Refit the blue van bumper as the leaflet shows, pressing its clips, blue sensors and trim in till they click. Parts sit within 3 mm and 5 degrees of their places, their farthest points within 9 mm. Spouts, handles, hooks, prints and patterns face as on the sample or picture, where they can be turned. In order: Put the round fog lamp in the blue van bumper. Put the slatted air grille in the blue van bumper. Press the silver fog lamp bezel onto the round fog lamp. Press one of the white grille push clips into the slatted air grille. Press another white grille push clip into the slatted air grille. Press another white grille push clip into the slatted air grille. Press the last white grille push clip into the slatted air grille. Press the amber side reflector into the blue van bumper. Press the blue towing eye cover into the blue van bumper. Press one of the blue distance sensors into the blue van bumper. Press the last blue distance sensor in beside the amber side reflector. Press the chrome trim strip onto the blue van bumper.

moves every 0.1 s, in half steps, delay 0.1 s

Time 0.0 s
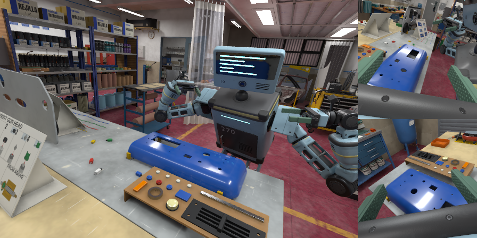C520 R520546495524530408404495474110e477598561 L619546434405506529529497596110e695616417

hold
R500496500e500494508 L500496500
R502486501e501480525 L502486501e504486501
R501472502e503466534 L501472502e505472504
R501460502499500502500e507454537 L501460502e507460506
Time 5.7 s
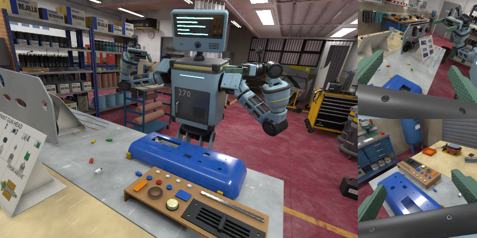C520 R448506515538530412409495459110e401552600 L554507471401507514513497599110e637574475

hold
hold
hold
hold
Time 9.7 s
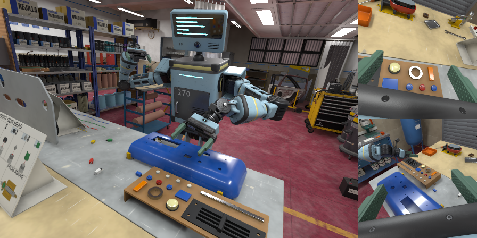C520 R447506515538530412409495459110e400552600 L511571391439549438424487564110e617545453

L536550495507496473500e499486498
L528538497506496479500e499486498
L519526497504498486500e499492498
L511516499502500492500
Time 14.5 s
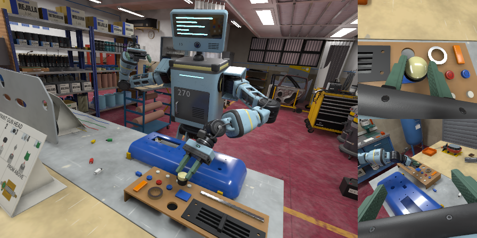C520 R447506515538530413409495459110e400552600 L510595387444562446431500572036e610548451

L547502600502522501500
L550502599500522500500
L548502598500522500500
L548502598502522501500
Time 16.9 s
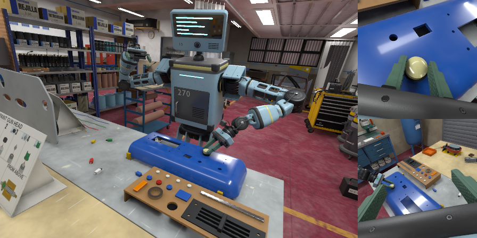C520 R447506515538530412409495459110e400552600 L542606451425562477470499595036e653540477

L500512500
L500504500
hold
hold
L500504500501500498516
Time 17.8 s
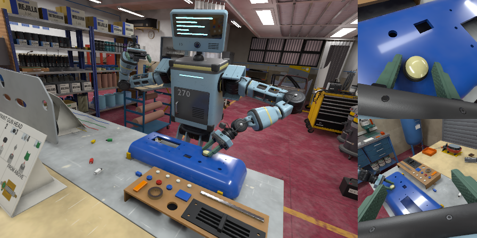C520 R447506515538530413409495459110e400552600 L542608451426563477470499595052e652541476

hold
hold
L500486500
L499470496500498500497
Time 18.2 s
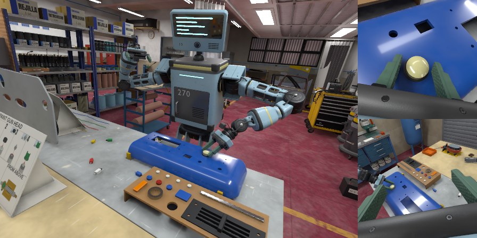C520 R447506515538530412409495459110e400552600 L542608450426563477470499595052e652541476

L499456475500494500500
L500452448500490500500
L500470417501482498500
L498496394502476499500
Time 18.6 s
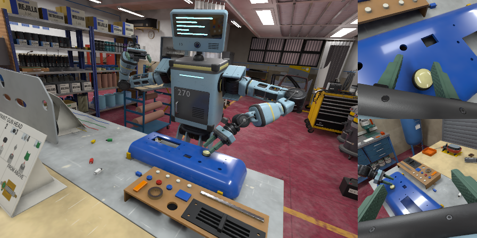C520 R447506515538530412409495459110e400552600 L542599440428563471462499593049e652538476

L496508385502476499500e464508463
L499510384501474498496
L500508384501474498500
L500508386501474498500
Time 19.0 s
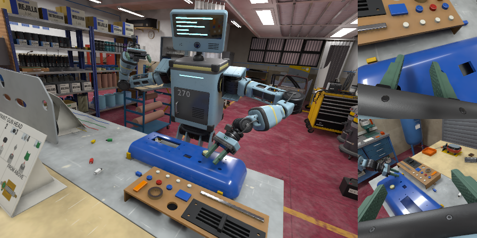C520 R447506515538530412409495459110e400552600 L541601418434565461448498585045e646540470

L500508384501474498500
L500510384501474496500
L500510384501474496500
L500510384501474498496
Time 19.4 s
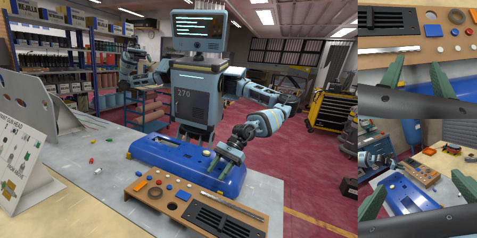C520 R447506515538530412409495459110e400552600 L541602393444566451433498574045e636543462

L500510386501474498500
L501510388501474498500
L502510395501476498500
L502510403501478498500
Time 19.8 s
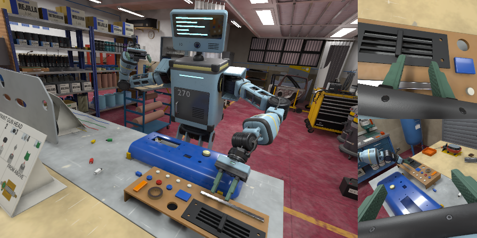C520 R447506515538530412409495459110e400552600 L541604369455568442420498560041e621546454

L501508428499484498500
L501504457499490498500
L501502480501494498500
hold
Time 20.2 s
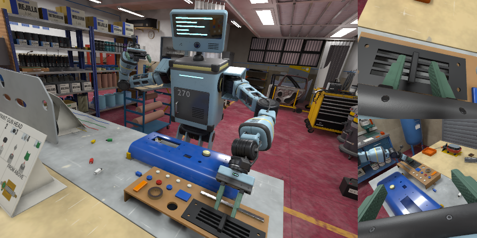C520 R447506515538530412409495459110e400552600 L541605355462568438414499551041e606548450

hold
hold
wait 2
L497508495498500499490
L496518491498500501487
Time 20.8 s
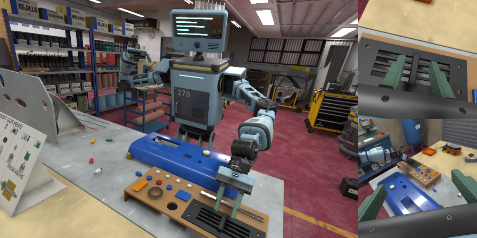C520 R447506515538530412409495459110e400552600 L541605355462569438414499551041e606548450

L496526493
L497528497
L498526499e483506502
L500520500
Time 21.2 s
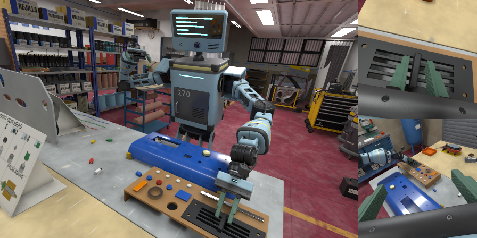C520 R447506515538530412409495459110e400552600 L540610353462568437414499551028e602551450

L502510499
hold
hold
L498498499500500500472
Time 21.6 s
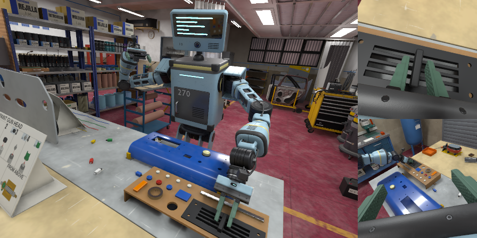C520 R447506515538530413409495459110e400552600 L540613353462568437414499551028e601552450

hold
hold
hold
hold
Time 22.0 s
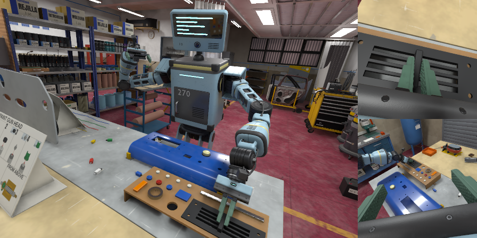C520 R447506515538530412409495459110e400552600 L540613353462568437414499551012e600552450

hold
L500488500
L500472500
L499446504
L496430514
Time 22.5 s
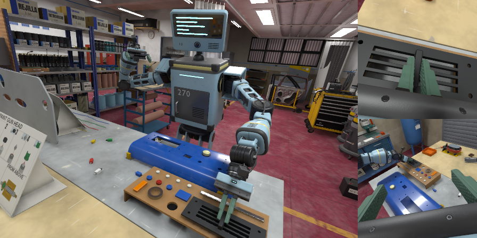C520 R447506515538530412409495459110e400552600 L540609353462568437414499551012e601550450

L482442545
L468468578
L460488595
L458496601
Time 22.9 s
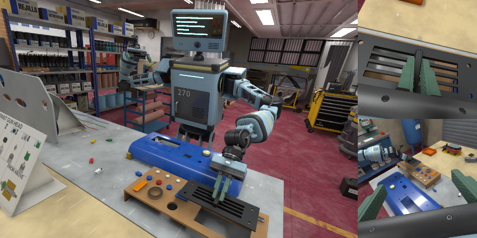C520 R447506515538530413409495459110e400552600 L534598368462568437414500551012e613544451

L456502602
L456502600
L458502601
L458502601
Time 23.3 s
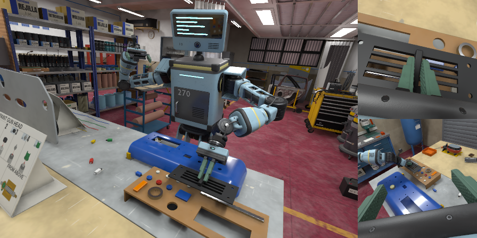C520 R447506515538530413409495459110e400552600 L525599390462568437414499551012e617546453

L456500600
L456500600
L458500601
L458502601e467512491
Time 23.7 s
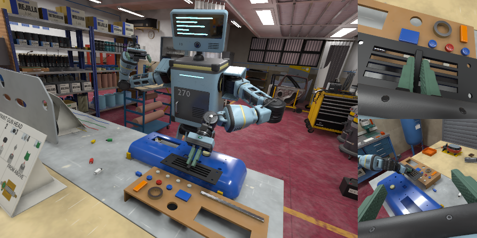C520 R447506515538530413409495459110e400552600 L518598409462567437414499551012e616548453

L458502601e459512491
L457500598
L456500600
L458504601
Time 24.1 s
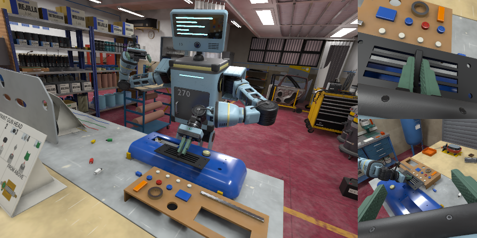C520 R447506515538530412409495459110e400552600 L509598431462567437414499551012e607551451

L459500599
L458500601
L458502601
L456500600
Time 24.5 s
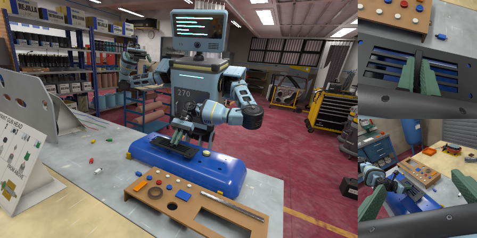C520 R447506515538530412409495459110e400552600 L500599452462568437414499551012e592557451

L459500597
L461502591
L471508569
L481514547
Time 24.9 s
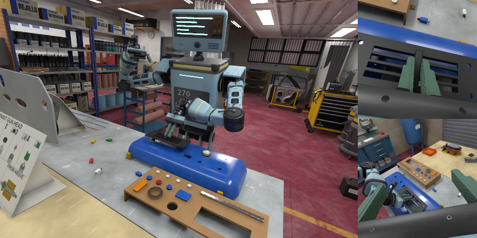C520 R447506515538530412409495459110e400552600 L491599472462568437414499551012e573564455

L489520524
L495520509
L499514502
hold
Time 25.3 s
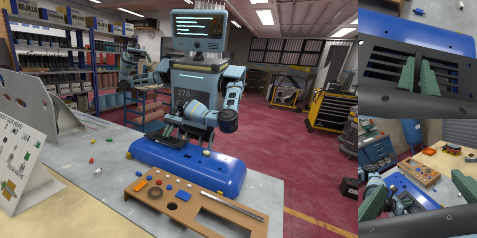C520 R447506515538530412409495459110e400552600 L489603477462568437414499551012e567567458

hold
hold
L503502503
L505506505
L503512505
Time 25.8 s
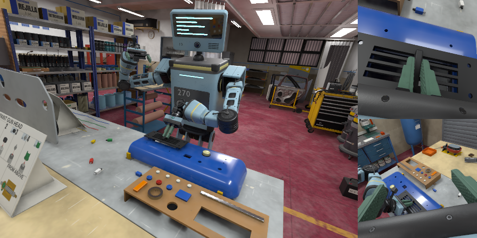C520 R447506515538530412409495459110e400552600 L490604478462568437414499551012e568568459

L499514502
L500516500
L500516500
L500510500
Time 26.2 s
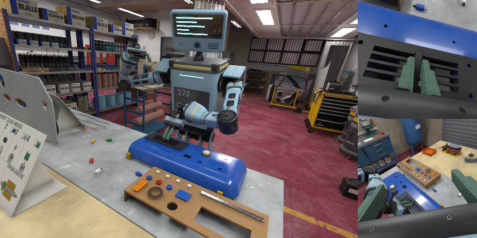C520 R447506515538530412409495459110e400552600 L490607478462568437414499551012e568569459

L500504500
hold
hold
L500502500500500500516
hold
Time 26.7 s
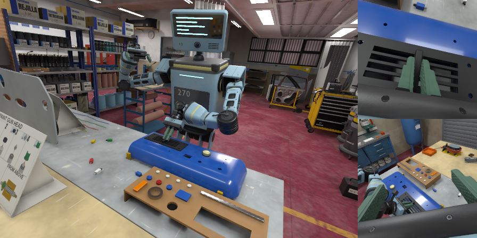C520 R447506515538530412409495459110e400552600 L490607478462568437414499551012e568569459

hold
L500500500
hold
hold
L500486500
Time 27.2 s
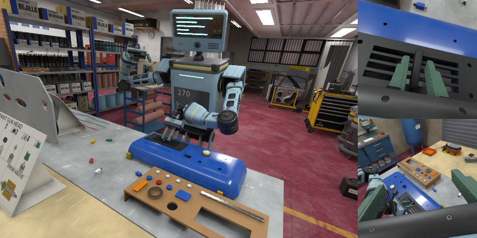C520 R447506515538530412409495459110e400552600 L490607478462568437414499551028e568569460

L499470496500500500509
L499458473
L498456446500500500514
L498474417498502501500
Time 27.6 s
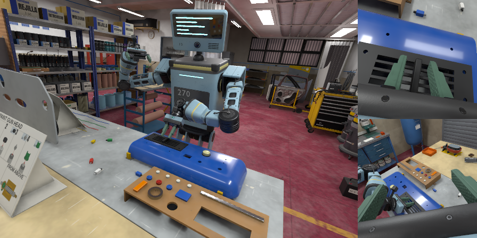C520 R447506515538530412409495459110e400552600 L490601474462567437414499551042e569567458

L499498396498504501507
L499510388498504501500
L498510385498504501506
L497510387498504501500
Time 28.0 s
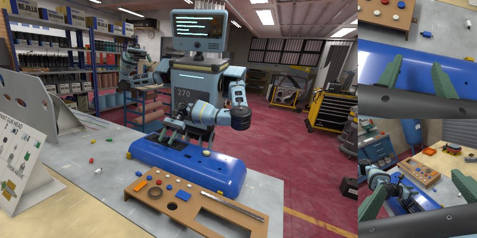C520 R447506515538530412409495459110e400552600 L489600449460566437416499553056e582559452

L497508387498504501506
L497508387499504502500
L497510387499504502506
L497512389498504501500
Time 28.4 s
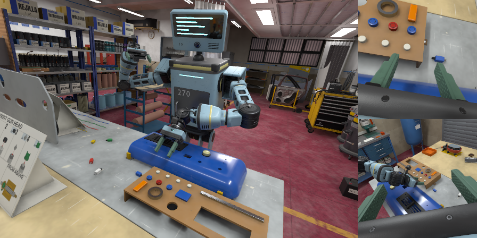C520 R447506515538530412409495459110e400552600 L488602427458565437417499555067e588556451

L497510389498504501507
L497510389498504501500e493484496
L499510390498504501505
L497510396498504501500
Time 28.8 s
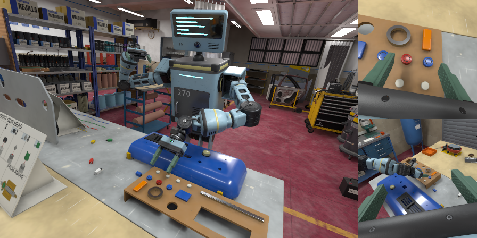C520 R447506515538530412409495459110e400552600 L488604403455564437418500558079e588553450

L497508406
L497508433499502502500
L497506458
L499502481
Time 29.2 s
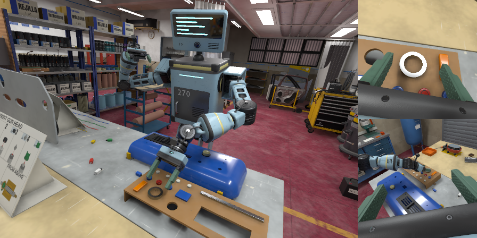C520 R447506515538530412409495459110e400552600 L487606385453563438420499559080e583552450

L499500496498500499503
hold
hold
hold
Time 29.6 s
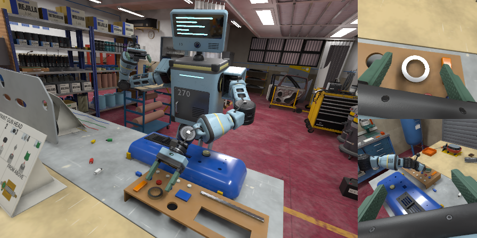C520 R447506515538530412409495459110e400552600 L487606384453562437420500559083e581552450

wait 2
L495508496502502501491
L491518494502502499486
L491524494
L493526496
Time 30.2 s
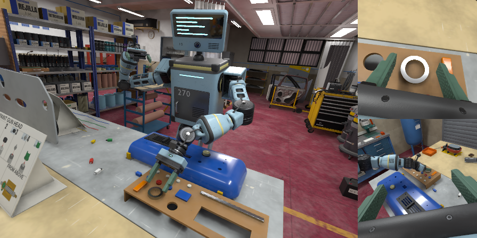C520 R447506515538530412409495459110e400552600 L486608383453563438420499560069e578553451

L497526497
L500520500
L500510500
hold
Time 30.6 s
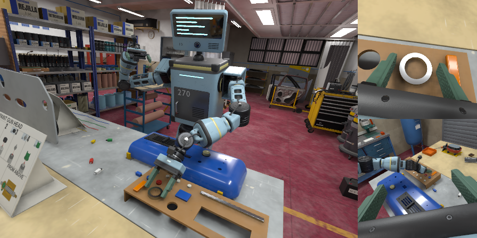C520 R447506515538530412409495459110e400552600 L485613382453563438420500560069e577555452

hold
L500500500500500500460
L500500500500500500460
L500500500500500500460
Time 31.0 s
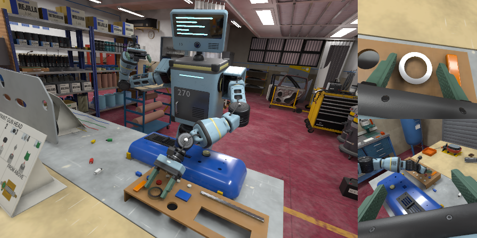C520 R447506515538530412409495459110e400552600 L485613382453563438420499560063e577555452

L500500500500500500490
L500500500500500500490
L500500500500500500490
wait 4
L500486500
L500470500
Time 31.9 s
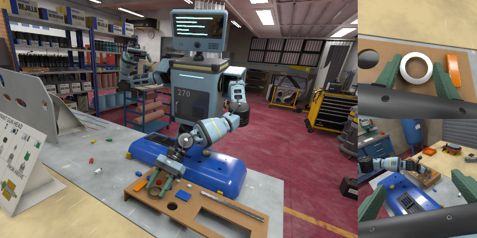C520 R447506515538530412409495459110e400552600 L485613382453563438420499560053e577556452

L501440502
L508424510
L530434535500508500500
L554460562500518500500
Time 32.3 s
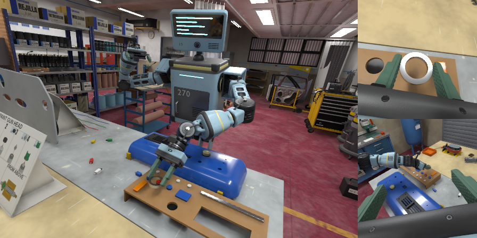C520 R447506515538530412409495459110e400552600 L486600384453563438421500561053e581550450

L568482579500522500500
L570494585502522501500
L571502588502522501500
L570502585502522501500
